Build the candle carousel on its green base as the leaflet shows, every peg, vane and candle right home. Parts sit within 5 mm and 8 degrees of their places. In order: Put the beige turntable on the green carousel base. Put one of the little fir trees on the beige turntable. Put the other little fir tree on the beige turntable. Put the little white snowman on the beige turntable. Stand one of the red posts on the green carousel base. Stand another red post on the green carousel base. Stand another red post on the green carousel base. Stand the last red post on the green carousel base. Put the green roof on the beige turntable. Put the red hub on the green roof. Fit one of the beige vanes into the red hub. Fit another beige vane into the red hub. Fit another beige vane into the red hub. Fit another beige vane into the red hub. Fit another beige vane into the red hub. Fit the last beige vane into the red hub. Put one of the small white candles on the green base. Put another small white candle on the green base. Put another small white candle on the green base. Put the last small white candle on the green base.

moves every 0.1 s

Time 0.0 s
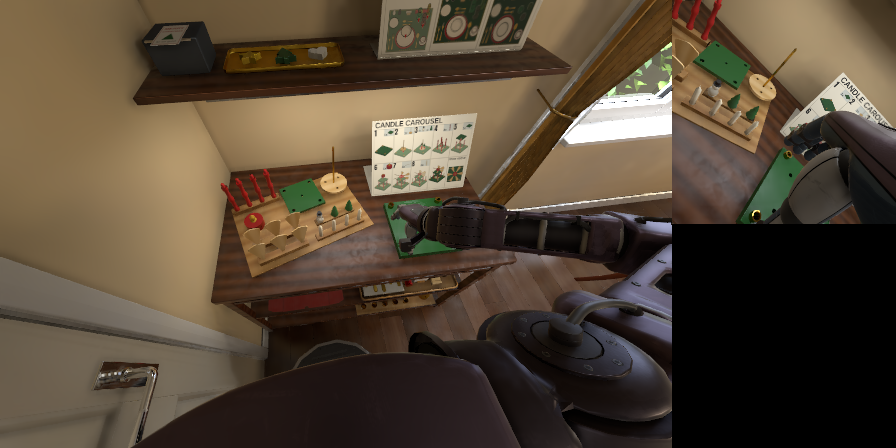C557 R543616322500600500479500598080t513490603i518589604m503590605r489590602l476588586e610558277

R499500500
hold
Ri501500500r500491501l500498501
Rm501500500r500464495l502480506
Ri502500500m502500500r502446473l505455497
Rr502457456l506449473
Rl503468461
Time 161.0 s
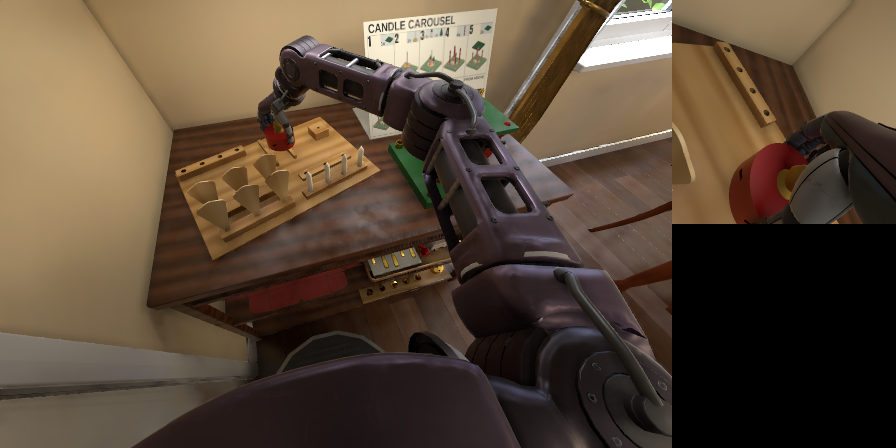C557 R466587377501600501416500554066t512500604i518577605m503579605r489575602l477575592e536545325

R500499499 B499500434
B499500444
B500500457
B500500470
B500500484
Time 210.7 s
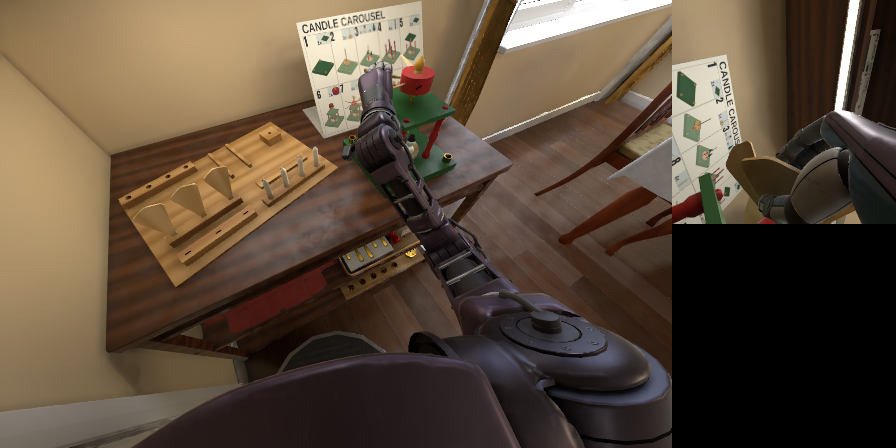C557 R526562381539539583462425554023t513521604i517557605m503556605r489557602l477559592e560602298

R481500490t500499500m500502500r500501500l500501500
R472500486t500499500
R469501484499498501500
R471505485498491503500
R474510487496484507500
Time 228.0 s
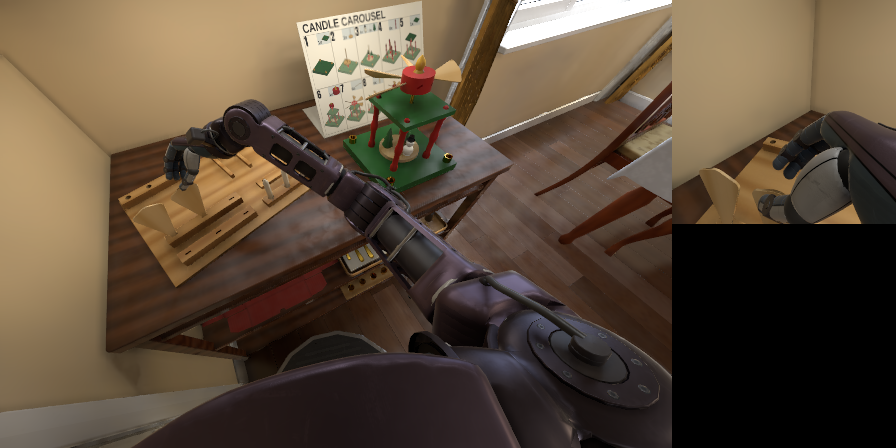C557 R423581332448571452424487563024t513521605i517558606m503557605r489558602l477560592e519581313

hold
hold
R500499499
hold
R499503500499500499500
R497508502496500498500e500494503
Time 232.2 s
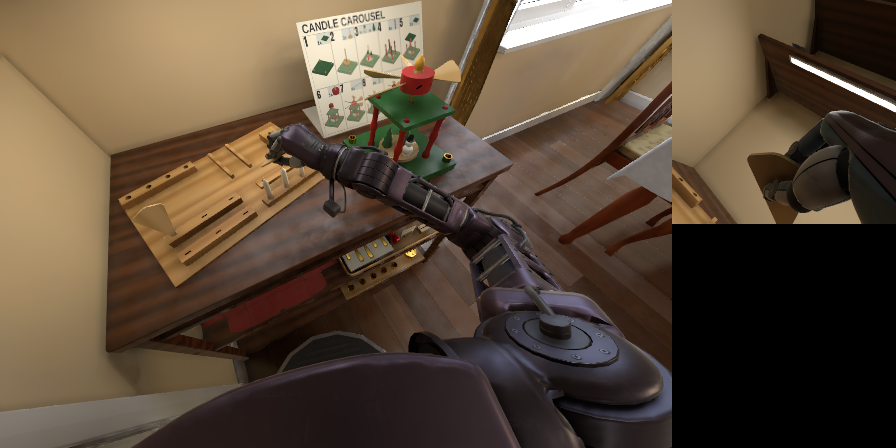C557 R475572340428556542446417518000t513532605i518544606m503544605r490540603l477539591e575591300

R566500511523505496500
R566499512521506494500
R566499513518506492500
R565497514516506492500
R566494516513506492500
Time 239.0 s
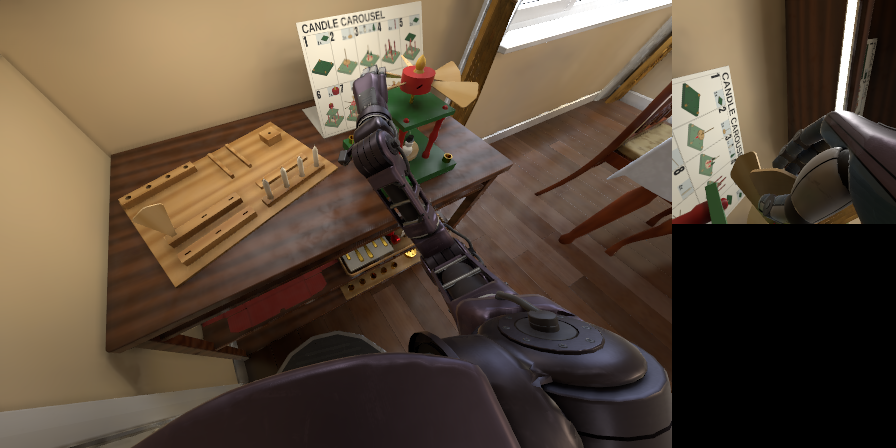C557 R522563379537538585460424552023t512521605i517557605m503557605r490557602l477559592e558604296

R469501484500498500500
R465504482499491502500e488505498
R463508482497484505500e498504495
R461513484496477508500e507504493
R459517486495473509500
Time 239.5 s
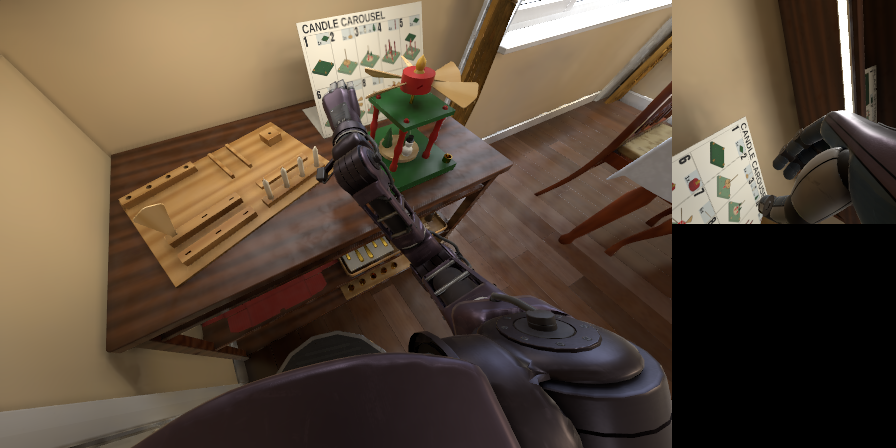C557 R503567371513544589454423544024t512521605i517558605m503557605r490558602l477560592e554607294

R458520487494471510500
R457521488492470510500
R456521488490471510500
R455520488488472510500
R453518486486472510500
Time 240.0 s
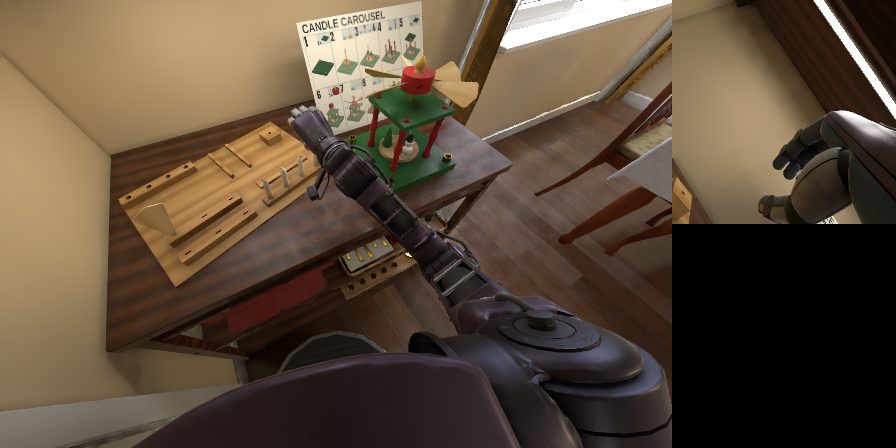C557 R480578365464555575449421533024t512521605i517558605m503557605r490558602l477560592e558605294

R452516484484473509500
R450513481482475507500
R447510478479477506500
R445505474476480505500
R443501471474482503500
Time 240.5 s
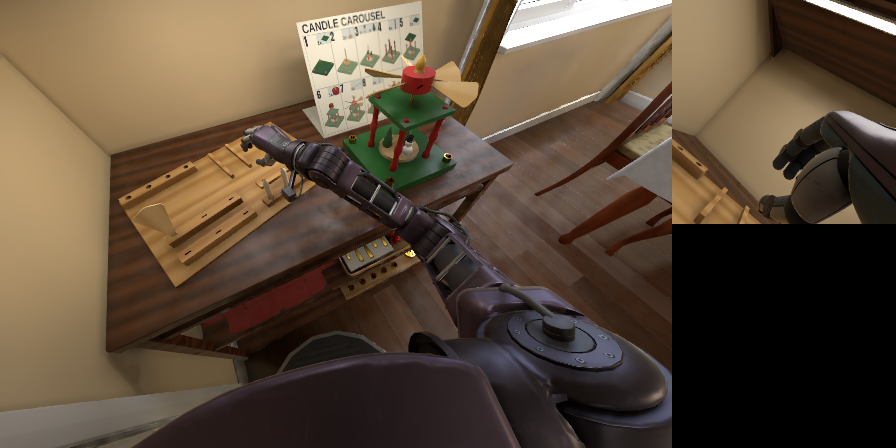C557 R456584355436567538445425537024t512521605i517558605m503557605r490558602l477560592e553597304

R443497467473484501500
R443495465472486498500e458480518
R445492463471489496500e453480514
R447490462471491494500
R449489460471493492500
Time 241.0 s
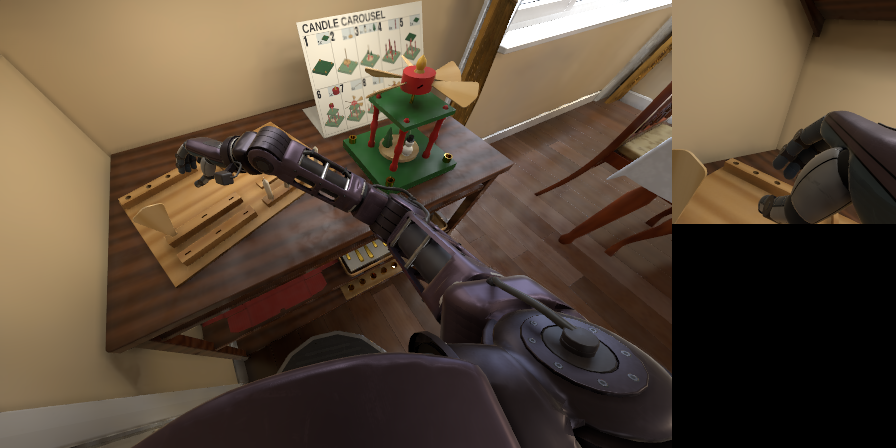C557 R426581334436575484432454556024t512521605i517558605m503557605r490558602l477560592e532588312

R452489461471494491500e451475503
R459492465473495491500e461470505
R468497472478497491500e472468506
R478503480486499494500e483477504
R486508487493500497500e492487502
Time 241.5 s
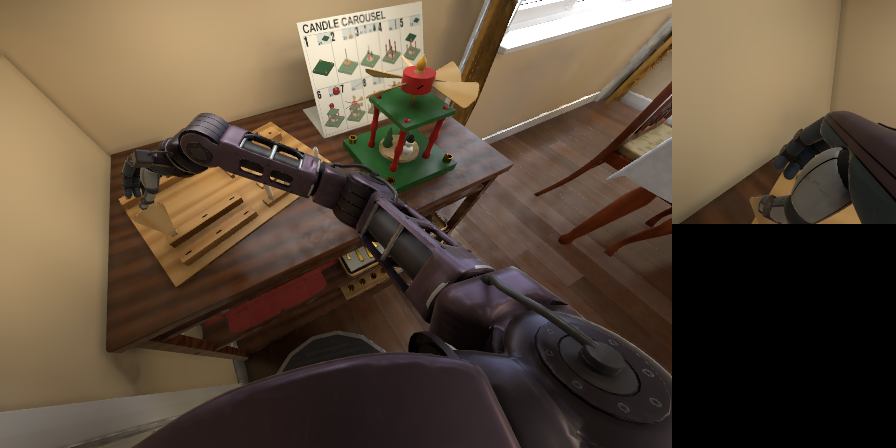C557 R410580319448571453424486563024t512521605i517558605m503557605r490558602l477560592e514575314

R494507493497500499500
hold
R500500499
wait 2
R498506501499500498500e499495502
R496514503498499497500e498492502
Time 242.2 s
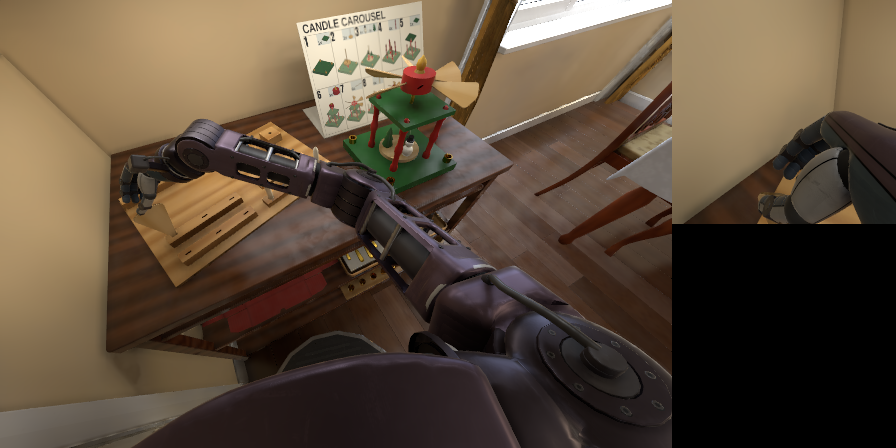C557 R409582318448571451424488564024t512521605i517558605m503557605r490558602l477560592e513574314

R497523502498499497500e500493503
R499528500499500499500t500506500i500494500m500494500r500495500l500495500e504496503
R501526499e506498503
R501519499t500506500i500494500m500494500r500495500l500495500e504496503
R500511499t500505500i500494500m500494500r500495500l500494500
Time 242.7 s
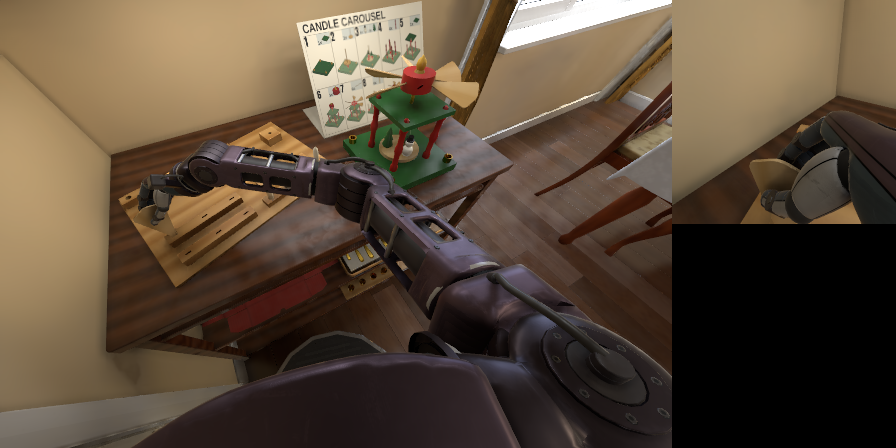C557 R408593319450571450423491563013t512526605i517552606m503552606r490553602l477555592e514571315

Rt500505500i500494500m500494500r500495500l500494500
Rt500505500i500494500m500494500r500495500l500494500
Rt500505500i500493500m500494500r500495500l500494500
Rt500505500r500495500l500494500
Rt500503499i500497499m500499499r500491500l500492499
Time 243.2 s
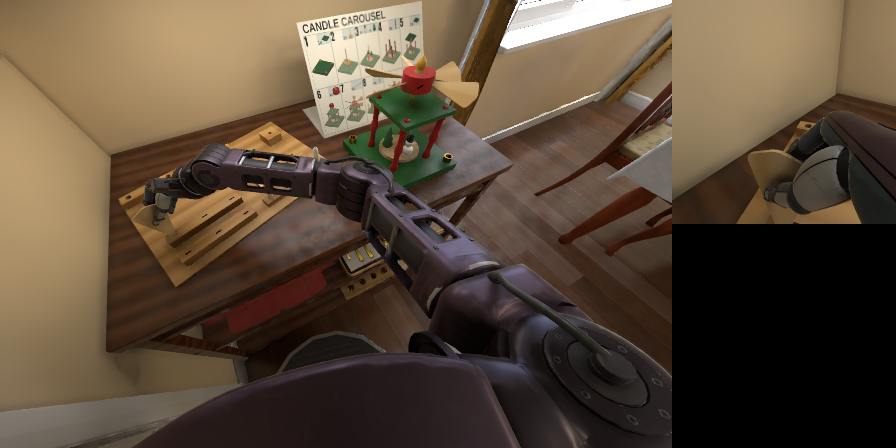C557 R408595319450571450423491564000t513531605i517545606m503543606r490546602l477546592e514571316

Rt501507497i500496498m500499498
R500498499
R500491499t500509497i500495498m501497499r500499499e500489504
R500483499t500508498r500499499e501479507
R499478500e501475507
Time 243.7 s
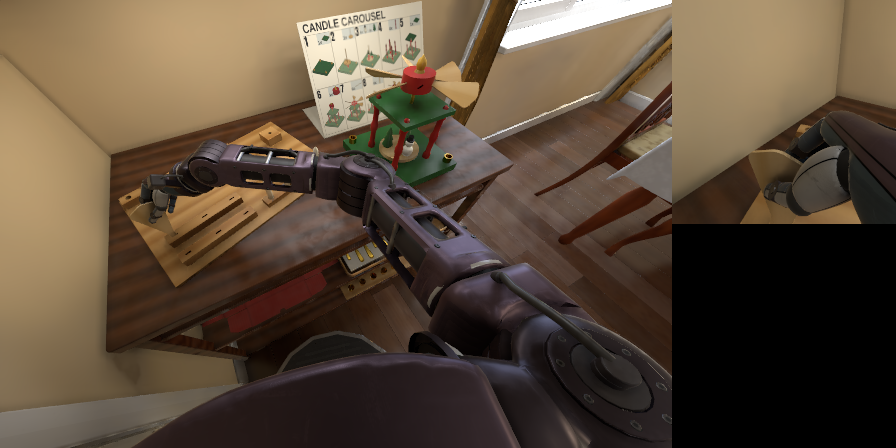C557 R408593319450571450423491563000t513532605i518545606m503543605r489540603l477540591e515567317

R499479500e500476506
R499485499
hold
hold
hold
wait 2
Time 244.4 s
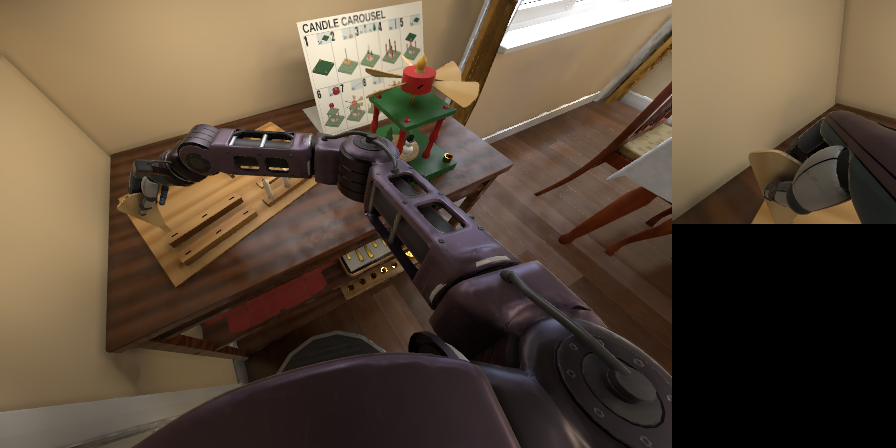C557 R408586319450571450423491563000t513532605i518545606m504543605r489540602l477540591e514561318

R509496501
R519492503
R535489507502501502500
R547490509504503504500
R558490512508504506500
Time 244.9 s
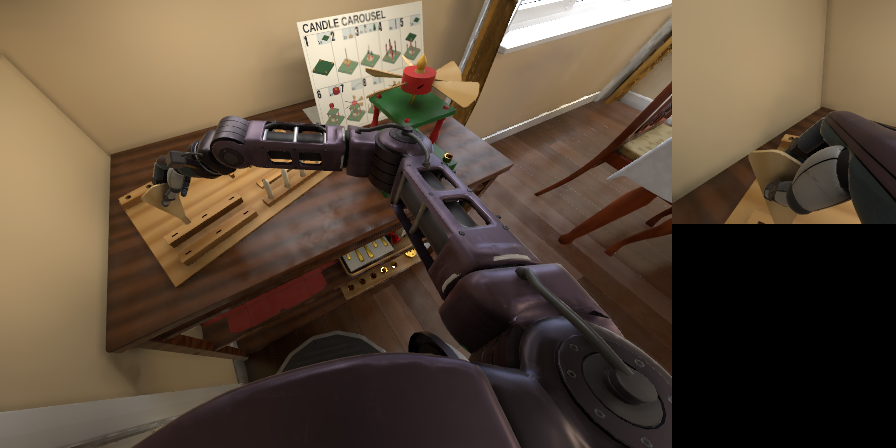C557 R423582322446571454426486565000t513532605i518545606m504543605r489540602l477540591e528560322

R564490512511505507500e569502504
R565491512514505507500e572505497
R565490513515505507500e570504491
R565490514517504506500
R564490514519504505500
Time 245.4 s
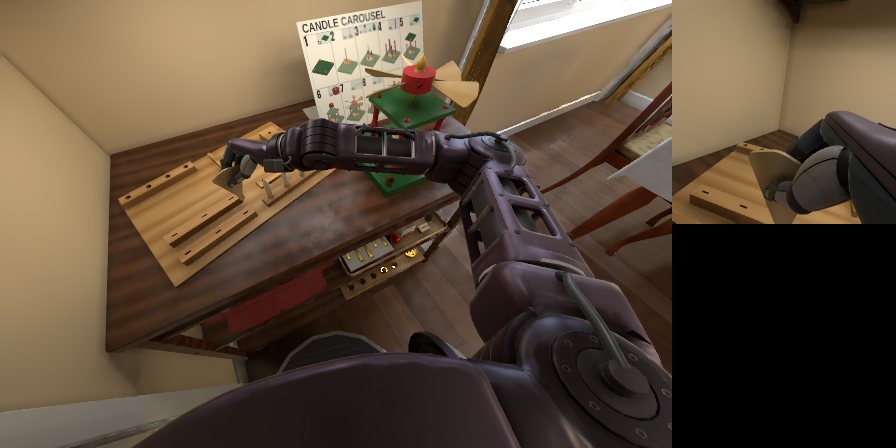C557 R454577330435573478435461565000t513532605i518545606m504543605r489540602l477540591e561562320

R563490514521504503500
R563490514522504502500
R563490514523504501500
R563490515524504500500
R563489516526503499500
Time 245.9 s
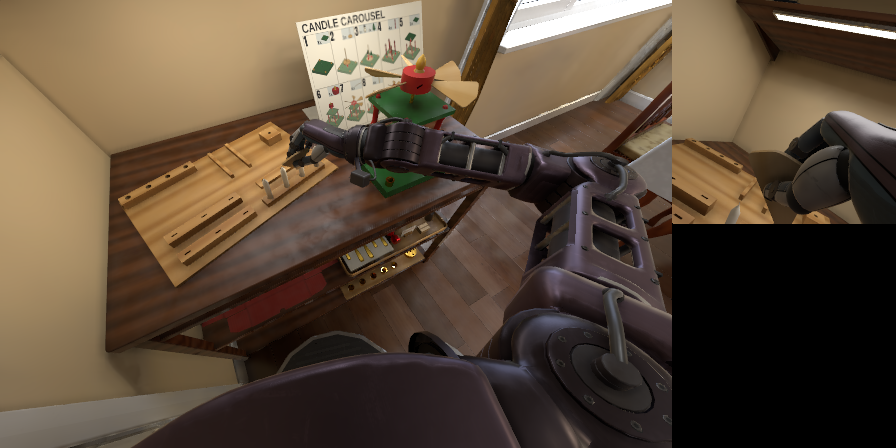C557 R486572339433573512440437549000t513532605i518545606m504543605r489540602l477540591e590559304

R562489516527503499500
R562490516528503498500
R561490516529504497500
R561489517529504496500
R560490517529504496500
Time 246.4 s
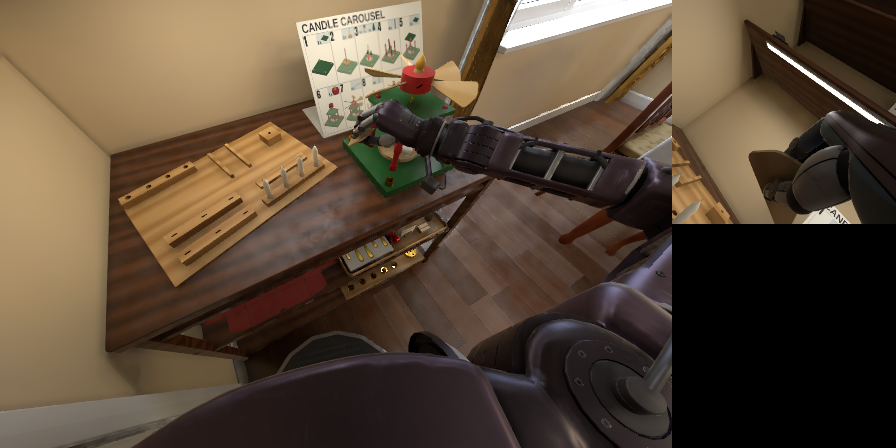C557 R517566348438561550439423517000t513532605i518545606m504543605r489540602l477540591e608549284

R558491517529504495500
R556492517528504495500
R550491516521503495500
R542492514513502497500
R532493512507501498500
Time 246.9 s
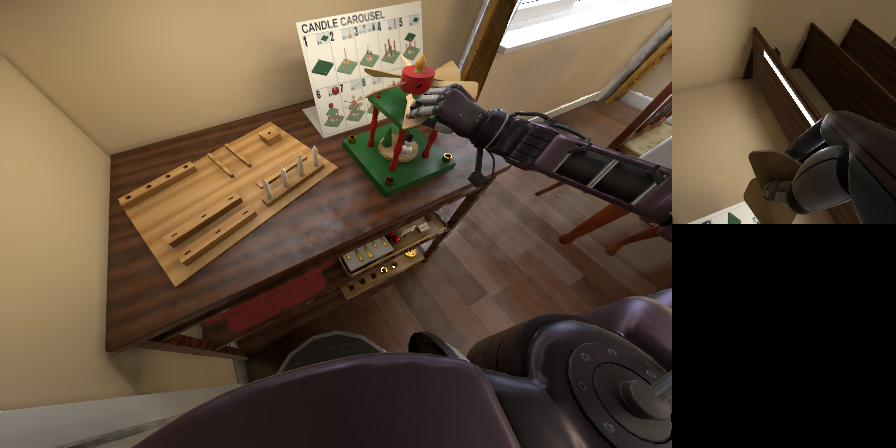C557 R543561357444542571434426492000t513532605i518545606m504543605r489540602l477540591e613548272

R522495509
R512497505500500500500
hold
hold
hold
hold
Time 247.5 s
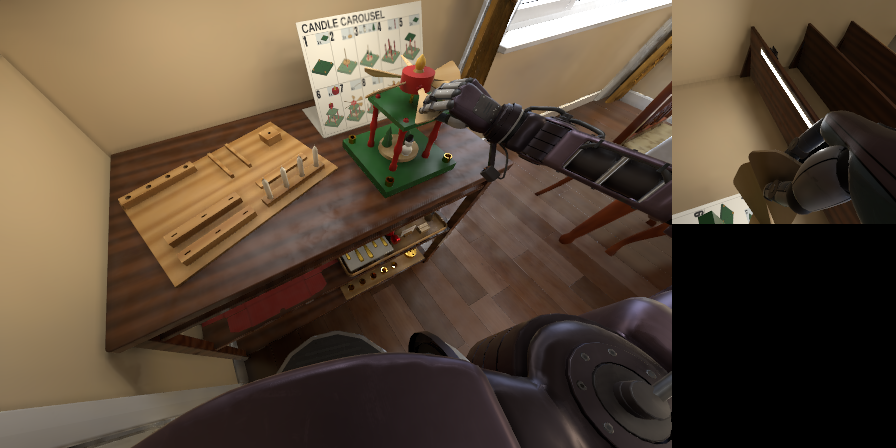C557 R547560358444542572433426492000t513532605i518545606m504543605r489540602l477540591e613548271

R498498504499501499500
R498497508498501498500
R498497509
R498499507
R499500506
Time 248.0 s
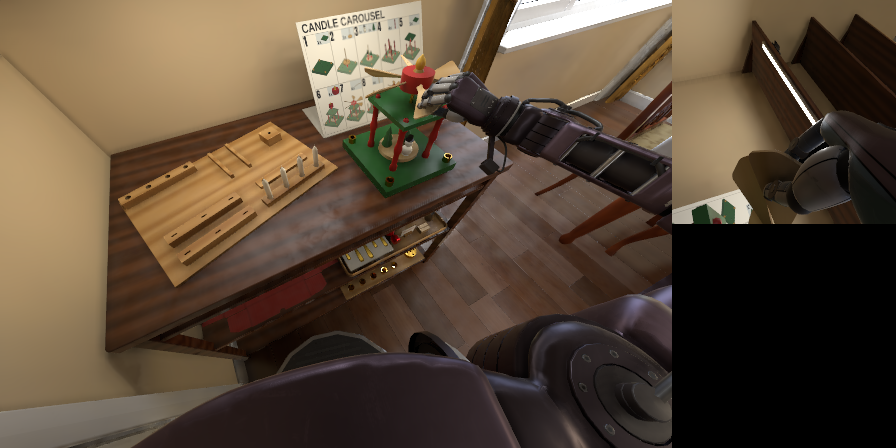C557 R547560362446544571432427493000t513532605i518545606m504543605r489540602l477540591e613548273

R499500506
R499500504
hold
hold
hold
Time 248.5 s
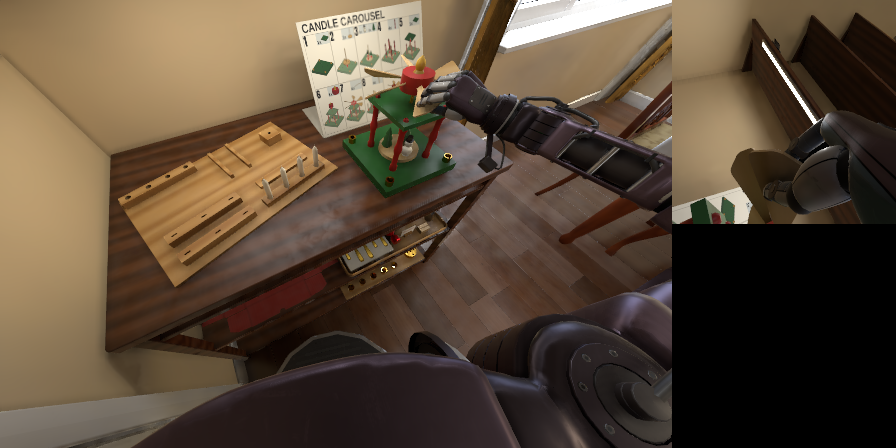C557 R547560363446544571432427494000t513532605i518545606m504543605r489540602l477540591e612548275

Rt501509497
hold
R499499499500500499500
hold
hold
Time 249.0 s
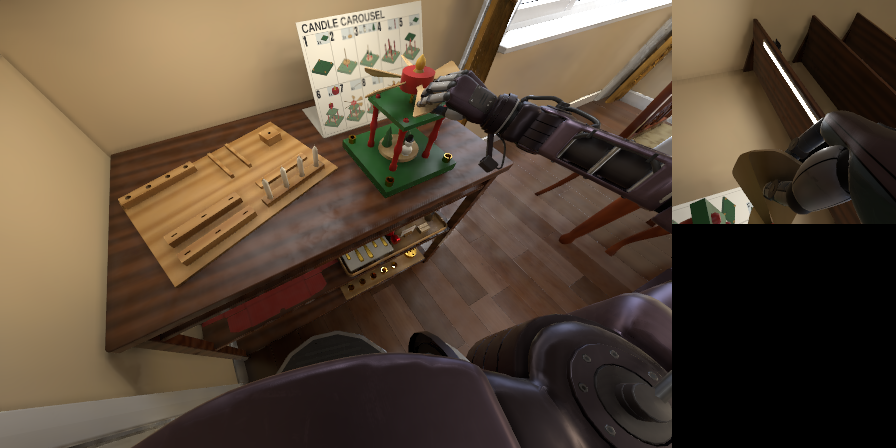C557 R547560363446545571432427494000t513532605i518545606m504543605r489540602l477540591e612548275

R500500505
R500501510
R500501512501499499500
R500502511
R500505505506500500500
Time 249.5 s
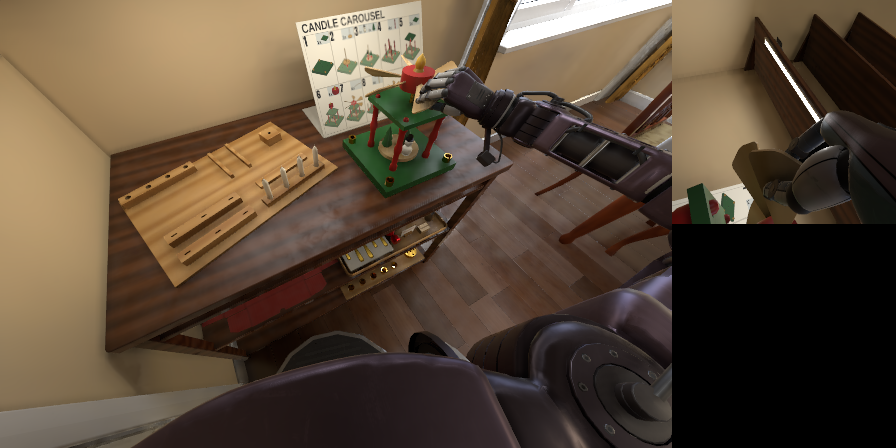C557 R547561368446544571431428492000t514532605i518545606m504543605r489540602l477540591e611548278

R499508499509500501500
R500507496508500502500
R500503497504499501500
R500500498501499500500
R499500497
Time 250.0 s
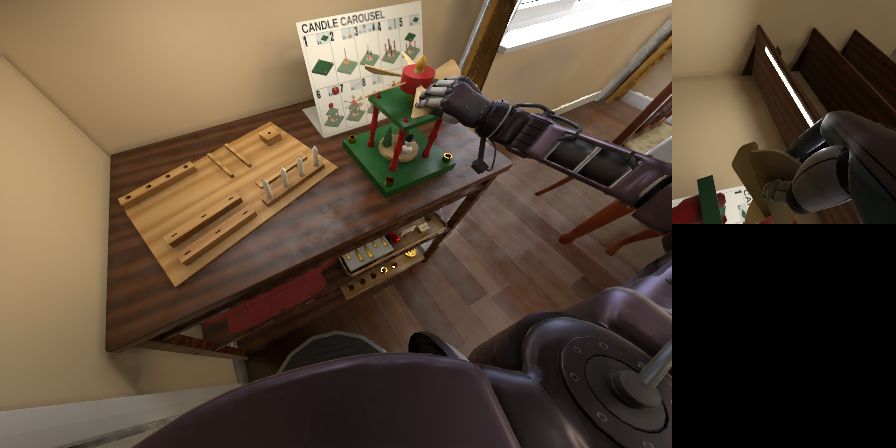C557 R548562367444537575432428485000t514532605i518545606m504543605r489540602l477540591e610550279

hold
hold
hold
Rt499506498i499496499m500499499
Rt500502500i500499500m500499500
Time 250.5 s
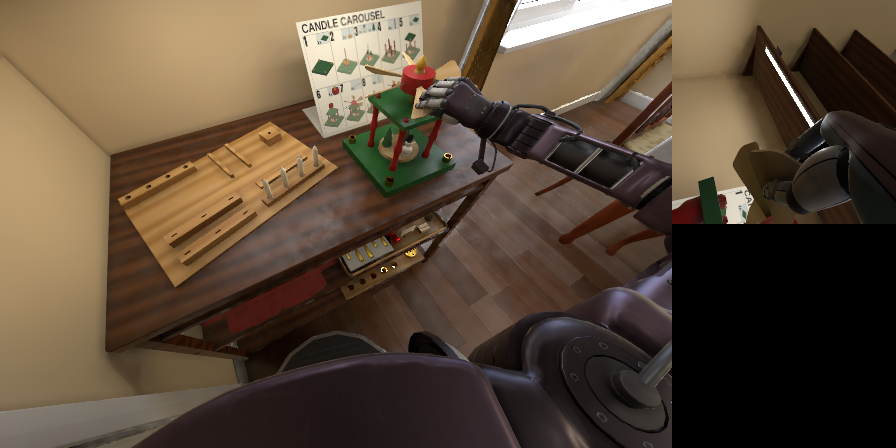C557 R548563366444537575432428485000t513532605i518545606m504543605r489540602l477540591e611550278

Rt500499500i500501500m500501500r500501500l500501500
Rt500497500i500503500m500503500r500504500l499503500
Rt500495500i500505500m500505500r500506500l500504500
Rt500489499i500512499m500513500r500512500l499515501
Rt500492499i500509499l500515501
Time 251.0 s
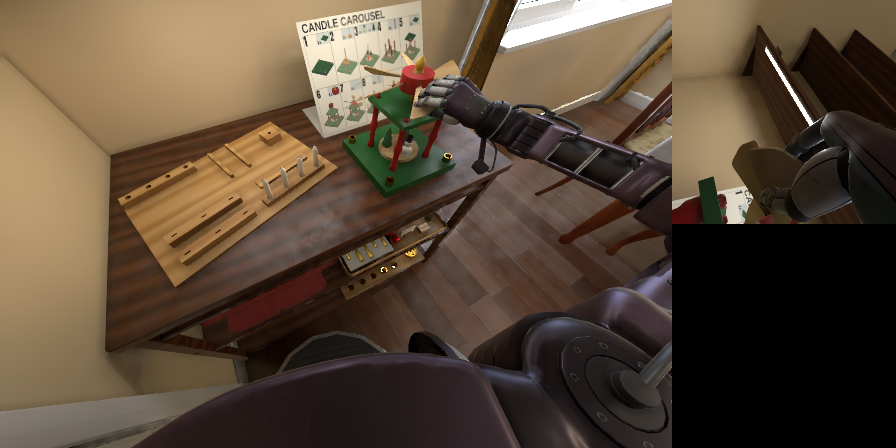C557 R548563366444537575432428485011t513526605i518551606m504549605r489546602l476546592e611550278

Rt499496499r500508500l500510500
Rt499499500r500506500l501506500
hold
R499499498r500503500
R499500493
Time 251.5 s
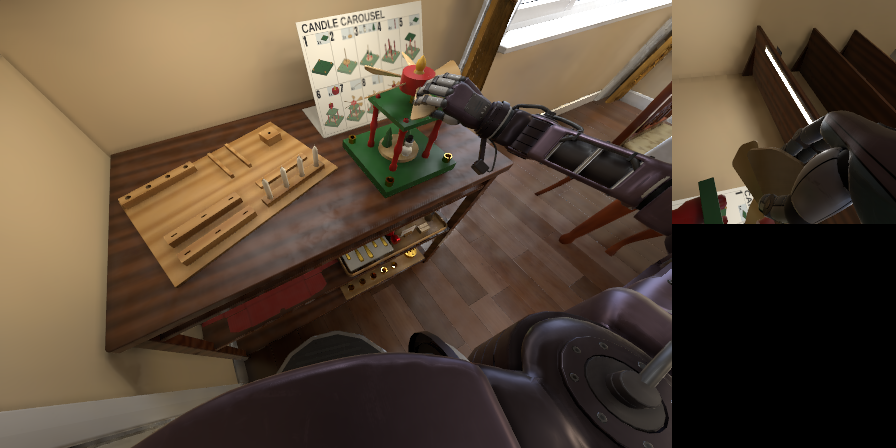C557 R548563366444537575432428485022t512521604i518557605m504557605r489557602l477558592e611550278

R498500486
R498500478
R498500474
R499500475
R498501481
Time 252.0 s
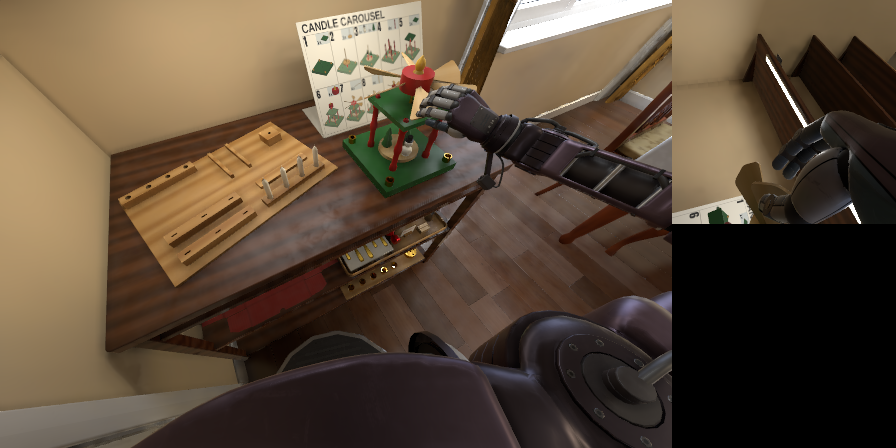C557 R547563357445537575432428485022t512521604i518557605m504557605r489557602l477559592e614548270

R498501489
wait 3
R499499500
hold
Rt500497501i500505502m500502501r500499500
Rt500487502i501515503m500510502r501490494l501497499
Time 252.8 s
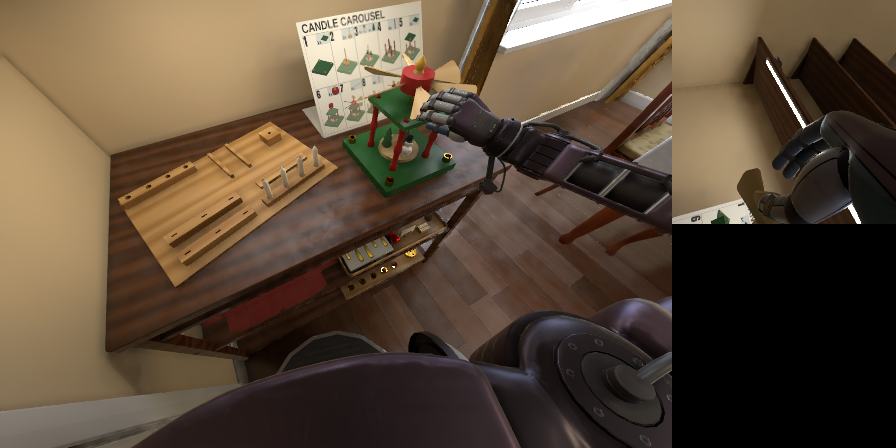C557 R547563354444537575432428485024t512521605i518558606m504557605r489557602l477559592e614548268

Rt500476501i501524501m500522502r502479479l504482490
Rt500473498i502523498m501528499r502478462l506474474
Rt500480497i501518496m501523498r502487464l504481465
Rr501498476l502492471
Rm501505499r500501490l500499486
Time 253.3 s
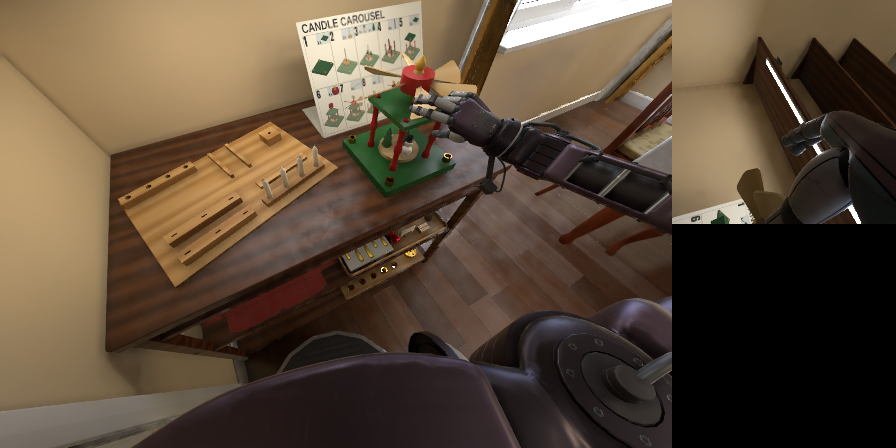C557 R547563354444537575432428485080t512491604i520588605m505589606r492533560l482532557e614548268

Ri500501500
Rl500500498
Rr500500499
R498499498t500511501i500491501m500493500l500501497
R493498492i500488501m500488500
R484497486500499499500t500514500i500487500m500488500
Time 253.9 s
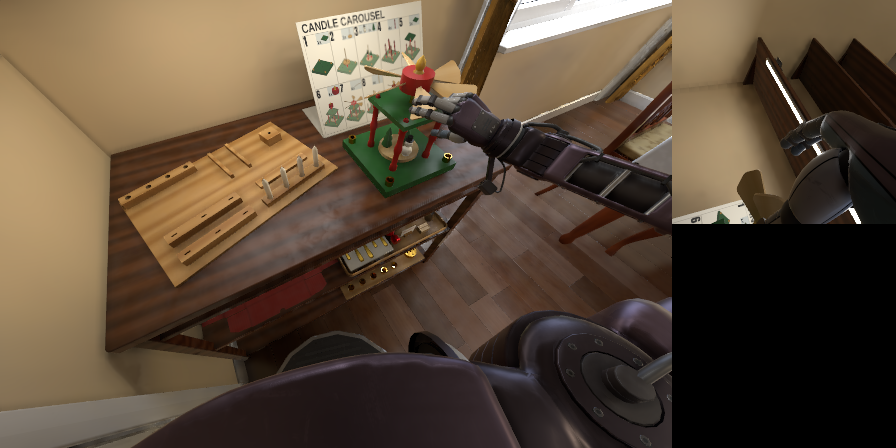C557 R546563353444537575432428485071t512498605i520581606m505584605r492534556l482533551e615548267

R468503483501498496500t500511500i500489500m500488500
R452509487502498491500t500513500i500488500m500488500
R440514500502499483500t500514500i500488500m500488500
R435515513499503476500t500506500i500489500m500488500
R436514524496510475500t500504500i500495500m500495500
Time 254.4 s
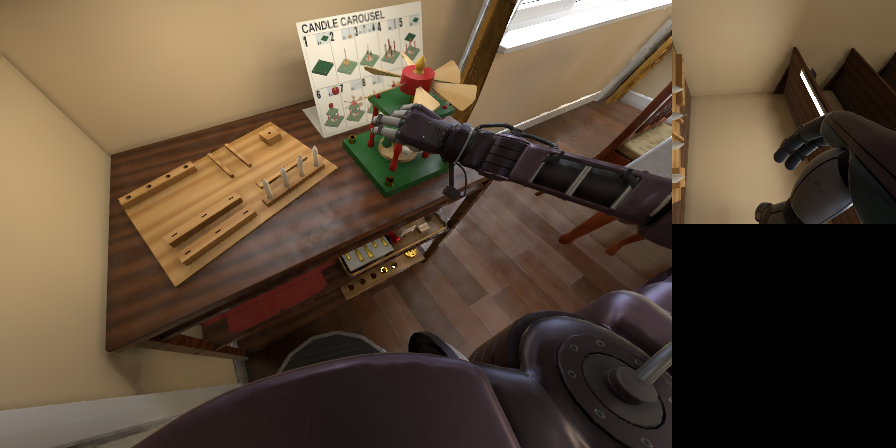C557 R524568351452547574419444484035t512516604i520563605m505565605r492534556l482533550e611549278

R440511529494517477500t500503500i500497500m500495500
R448512530491522480500
R454513529489525482500t501502500i500498500
R459514529488527485500t501505499i500496499m500496499r500500498l500500498
R463515527489528487500t501503500i500498500m500498500r500500499l501500500
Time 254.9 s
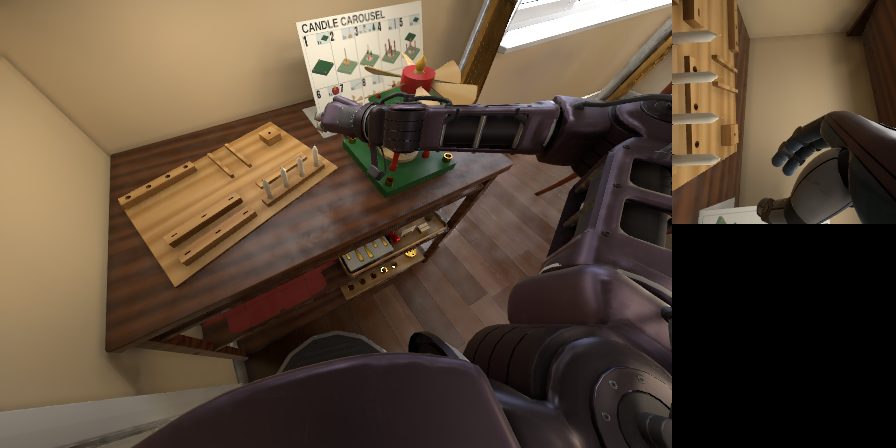C557 R500575365498568573406474522027t513519604i520559605m505559605r492534555l482533550e586540309

R468517525489528488500t500500501i500501500m500501500r500500501
R472519523490528489500t500498500m500502500r500500501l500500501
R477521519491526491500
R482522515492523493500
R489522509494516495500
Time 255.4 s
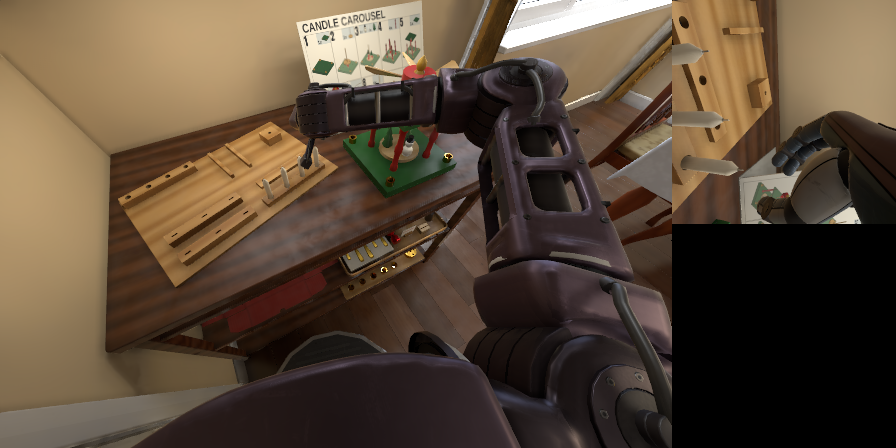C557 R490585375538576552422496563028t513519604i520559605m505560605r492534555l482533550e555538322

R494519505497510497500
R497512502
hold
hold
R500501499
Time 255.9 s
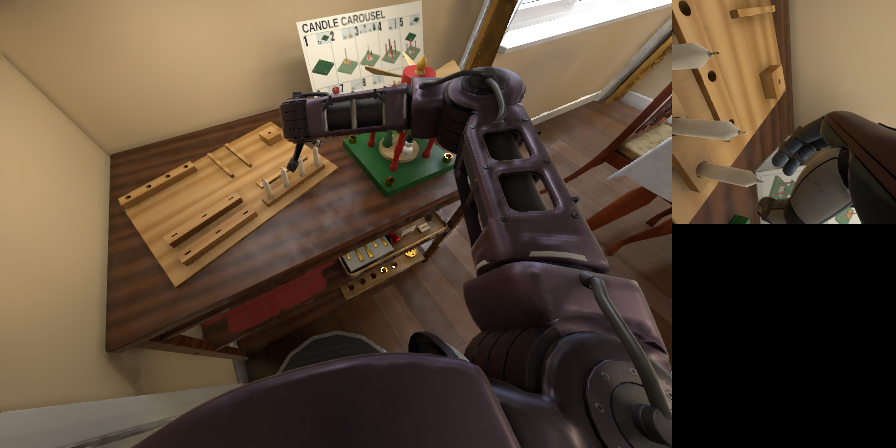C557 R488591377545577546428500570028t513519604i520559605m505560605r492534555l482533550e549541323

R500509499e500501500
R499517499t500504500i500495500m500496500
R499521499
R499520499t500504500m500496500
R499512499t500503500i500495500m500496500
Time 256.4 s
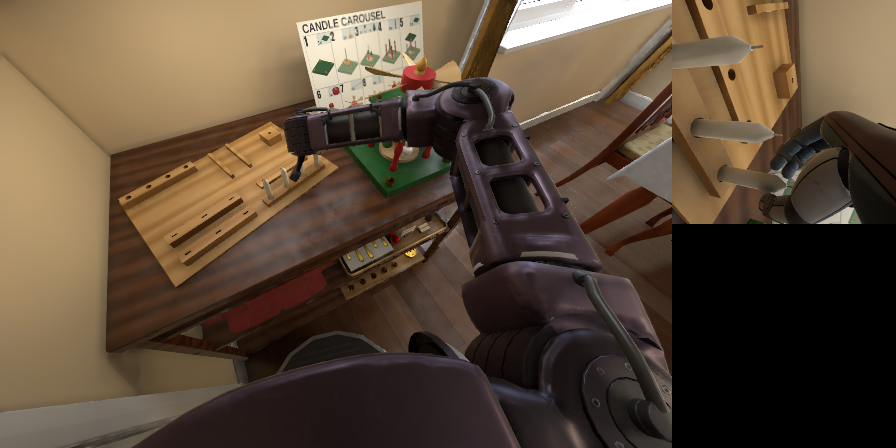C557 R488599377545577546428500570020t513522604i520555605m505556605r492534555l482533550e548545324

R499504499t500503500i500495500m500496500
Rt500503500i500495500m500496500
Rt500503500i500495500m500496500
Rt500503500i500495500m500496500
Rt500499500i500498500m500495500
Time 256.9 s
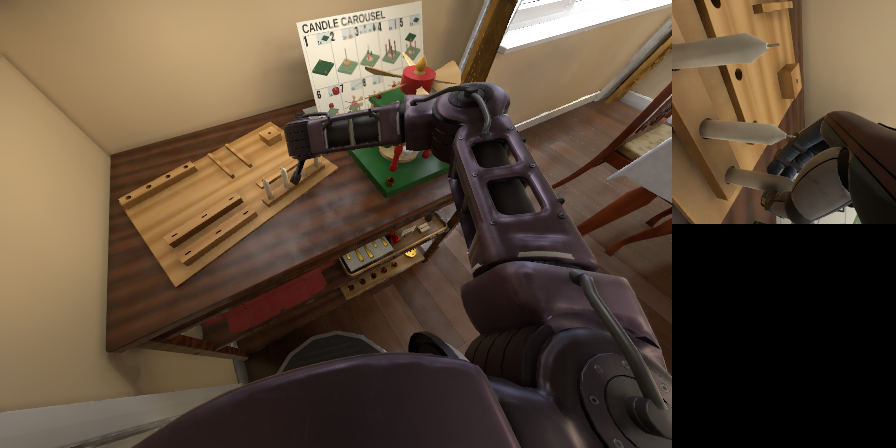C557 R488600377545577546428500570011t513526604i520549606m505550605r492534555l482533550e548546324

Ri500500499m500495500
Rm500495500
Ri500501500m500495500
R499498499t500504499i500498500m500499499
R499492499t500505499m500501499r500500498l500500499
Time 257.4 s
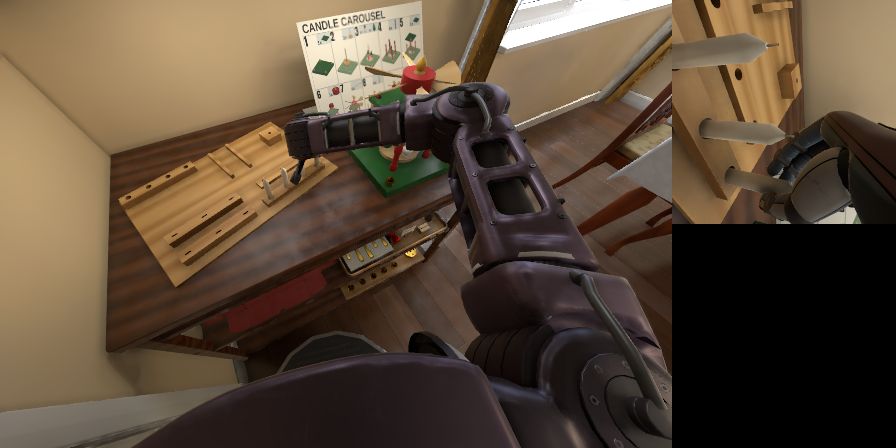C557 R488600377545577546428500570011t513523604i520549605m505545606r492534555l482533550e548546324

R499485499m500500499l500500498
R499480499
R499481499r500501499
R500488499
hold
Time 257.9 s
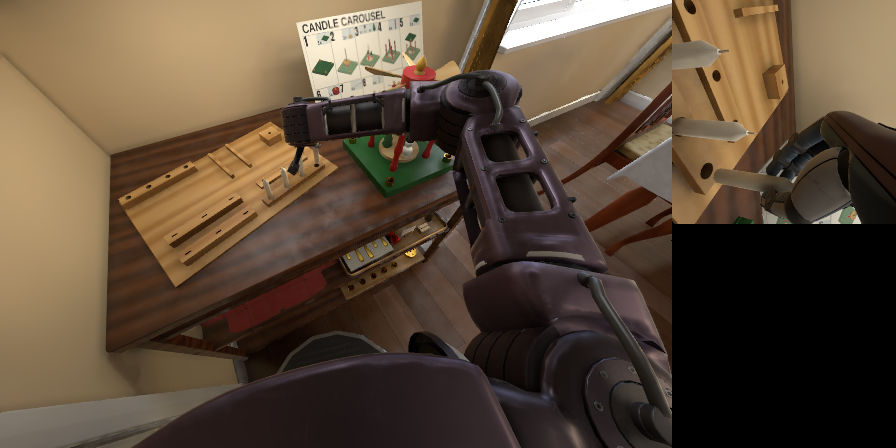C557 R488593377545577546428500570009t513525604i520548605m506547605r492534553l482533548e549542324

hold
hold
R504498505
R511496512500502501500
R521494521500507503500
R528494529500512505500e508499499
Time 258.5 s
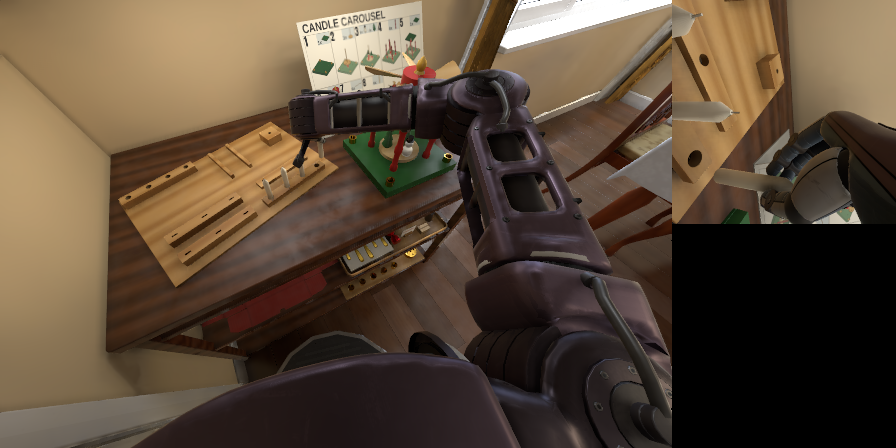C557 R493591381545578544431499572009t513525604i520548605m506547605r492534553l482533548e551542323

R535494536500516505500e506499499
R538494539500517504500e502501500
R536494535500515501500e499502500
R531496529500511499500e495500501
R524497521500507497500e495502501
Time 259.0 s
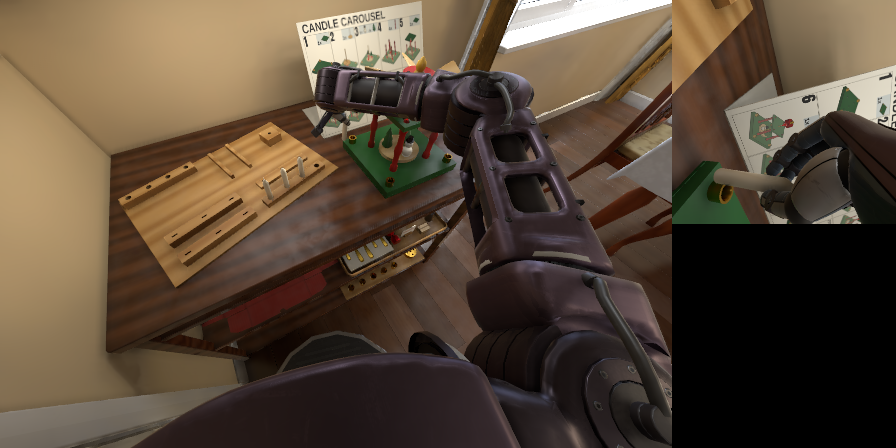C557 R510589398551580532451497587009t513525604i520548605m506547605r492534553l482533548e552542323

R516499514500504497500e495502501
R508500506
R502499502501501499500
R500499499
hold
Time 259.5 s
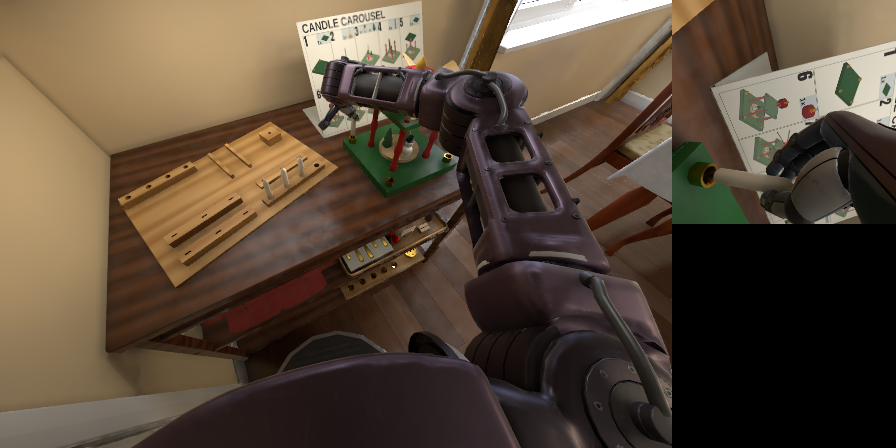C557 R515589402554579530455498589009t513525604i520548605m506547605r492534553l482533548e550542323

hold
R499501498
R500502497
R500504497
R499505498
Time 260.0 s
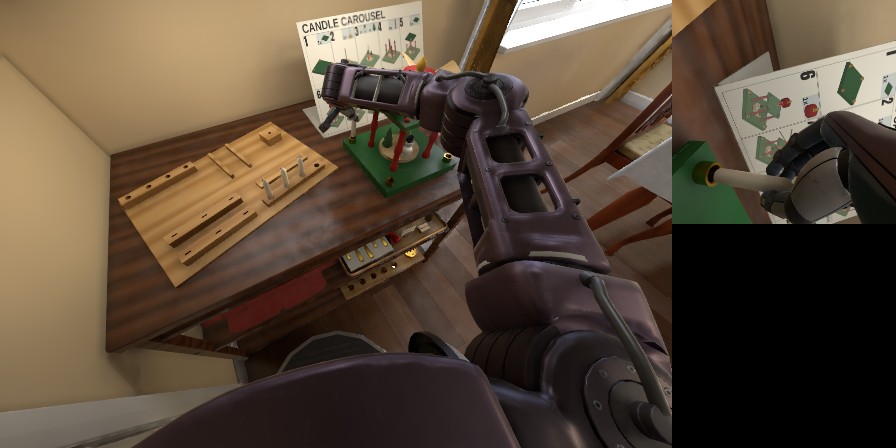C557 R515590402554579530455498589009t513525604i520548605m506547605r492534553l482533548e551543323

R499507499
R499507499
hold
R499501499
hold
hold
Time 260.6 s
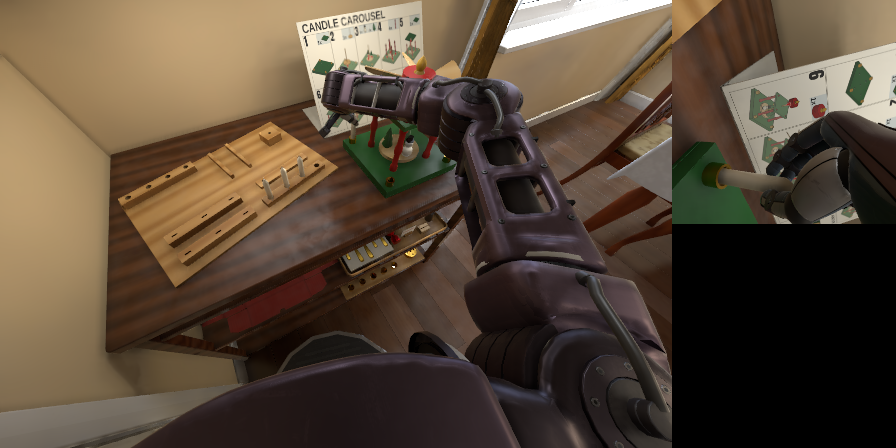C557 R515593402554579530455498589009t513525604i520548605m506547605r492534553l482533548e551544323

R499502499
R499504499
R499505499
R500504499t500502500l500500499
Rt500501500i500499500m500499500l500500499
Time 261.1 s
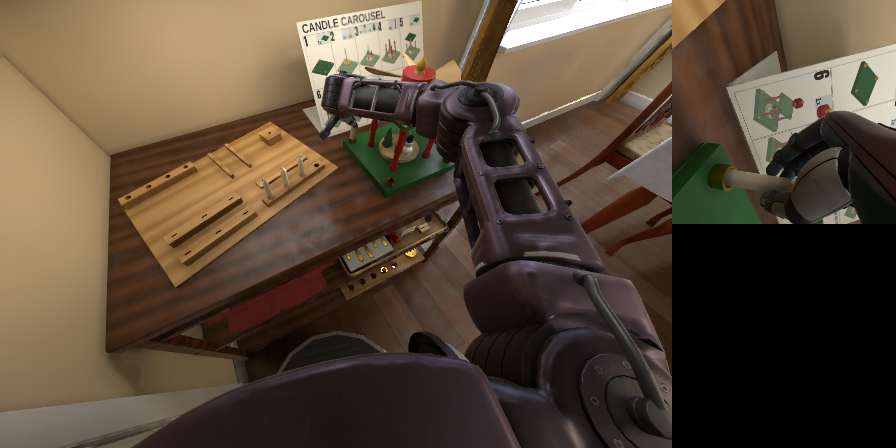C557 R515595402554579530455498589010t513525604i520548605m506547605r492534553l482533548e550546323

R500501499t500499500i500501500m500501500l500500501
Rt500497500i500504500m500504500l500500501
Rt500495500i500506500m500506500
R499499499t500492500i500511500m500512500r500500501
Rt500497500l501500501
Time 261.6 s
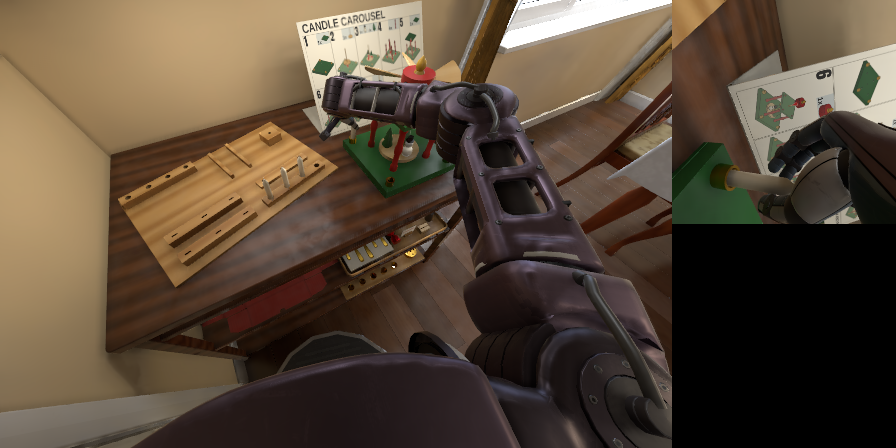C557 R515595402554579530455498589021t513520605i520554605m506553606r492534553l482533548e550546323

Rr500500502
hold
Rl500500501
Rr500499501
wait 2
R499489499
R499479499
